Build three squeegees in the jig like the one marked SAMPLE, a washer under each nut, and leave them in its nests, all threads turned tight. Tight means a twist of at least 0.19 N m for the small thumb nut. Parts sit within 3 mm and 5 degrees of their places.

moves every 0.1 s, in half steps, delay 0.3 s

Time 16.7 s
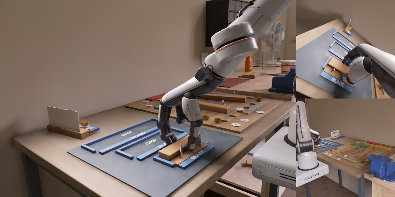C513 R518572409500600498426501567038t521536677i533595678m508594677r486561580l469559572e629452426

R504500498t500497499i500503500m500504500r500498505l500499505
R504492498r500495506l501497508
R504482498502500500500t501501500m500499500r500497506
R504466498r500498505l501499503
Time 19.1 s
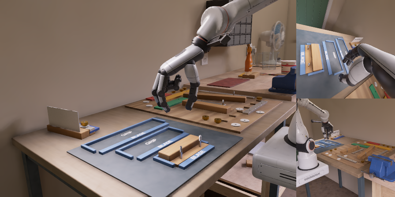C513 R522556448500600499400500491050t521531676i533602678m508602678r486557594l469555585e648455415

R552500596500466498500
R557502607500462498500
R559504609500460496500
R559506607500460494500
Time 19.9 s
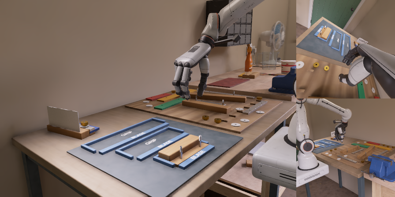C513 R543555490497600500418498442050t521531676i533602678m508602678r486557594l469555585e624452429

R523530535502486494500
R513526517500492496500
R508520504500496496500
R504510500
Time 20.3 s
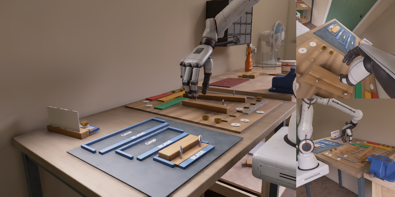C513 R550559504498600500429498430050t521531676i533602678m508602678r486557594l469555585e617454443

hold
hold
hold
hold
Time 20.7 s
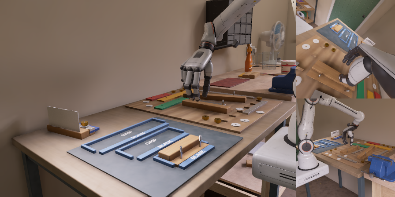C513 R551562505500600499430499428050t521531676i533602678m508602678r486557594l469555585e616455445

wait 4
R502494498
R504486500
R512482505502500500500
R522484509
R526492511
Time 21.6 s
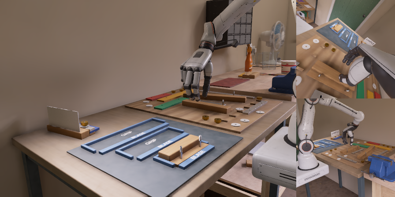C513 R551561505500600500430500428050t521531676i533602678m508602678r486557594l469555585e617455444

R526502511
R522512509
R516518507
R510518502
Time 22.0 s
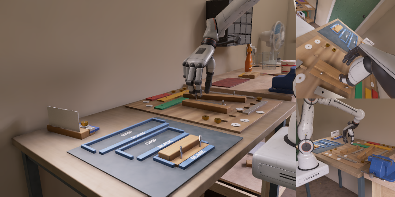C513 R555558507500600501430500428050t521531676i533602678m508602678r486557594l469555585e618454444

R506512498
hold
hold
hold
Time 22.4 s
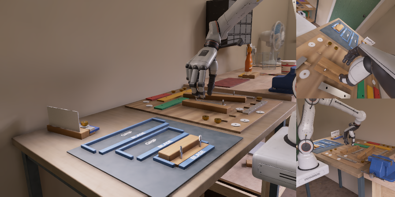C513 R558562509500600500430500428050t521531676i533602678m508602678r486557594l469555585e618455446

R502500500
hold
hold
hold
hold
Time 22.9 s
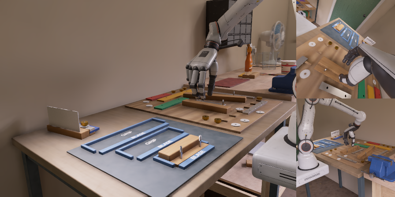C513 R558562509500600500430500428050t521531676i533602678m508602678r486557594l469555585e617455446

R502508498
R502518498
R502528496502502502500
R502532496
R504532498
R502526500
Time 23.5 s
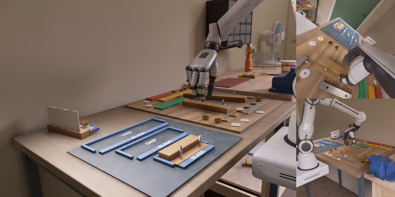C513 R557564509500600500430500429050t521531676i533602678m508602678r486557594l469555585e617455446

R502518498
R502510498
R502506498
hold
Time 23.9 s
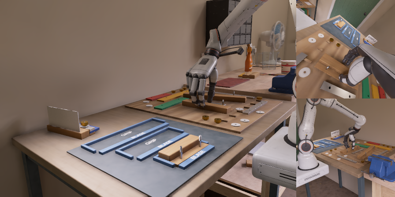C513 R557571509500600501429500429050t521531676i533602678m508602678r486557594l469555585e616456449

Rt500502500i500498500m500498500
Rt500504500i500495500m500496500
Rm500496500
Rt500504500i500495500m500496500
Rt500504500i500495500m500496500
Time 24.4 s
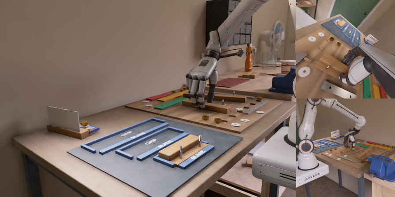C513 R557571509500600501430501429049t521531676i533601678m508601678r486557594l469555585e616456449

Rm500496500
Rt500504500i501500500m501496500
Rt500505500i500501500m501500500
R504502498m500501500
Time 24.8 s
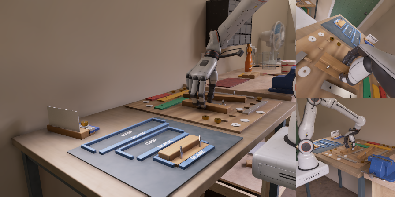C513 R557571509500600501430501429040t521534676i533595678m508596678r486557594l469555585e616456449

Rt500505500
Rt500506499i500496499m500496499r500500499l501500499
Rt502520494i499489497m500489496r500500496l501501497
Rt503533489i498482495m499483493l501501496
Rt504537487i497481495m499482493r500500496l501501496
Rm499482493r500500496l501501496
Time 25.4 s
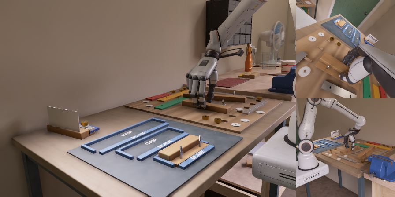C513 R557571509500600501430501429036t521538677i534595678m509595678r486557593l470555584e616456449

Rr500500496
Ri498482494r500501496l500501497
R502502498500500500500r499501496l500501497
hold
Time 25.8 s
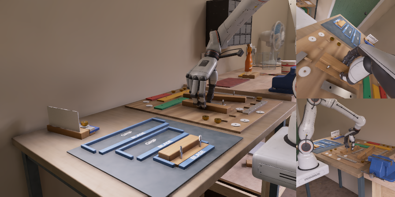C513 R557571509500600501430501429033t521539676i533593678m509593677r486557588l470557579e616456449

Rr499501496l500501497
R502498496
R502494496r500501497l500501497
R502480498r500502498
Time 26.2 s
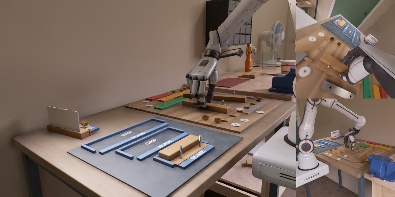C513 R557571509500600501430501429033t521539676i533593678m509593677r486558583l470558576e616456449

R502466500
R502448498
R498436494498502500500
R489436481498510500500
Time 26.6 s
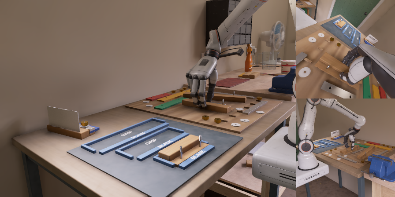C513 R557569508500600501430501429033t521539676i533593678m509594677r486560580l469559573e617455447

R476446463496520498500
R459464438498532498500
R443482419498544498500
R434492405498550498500
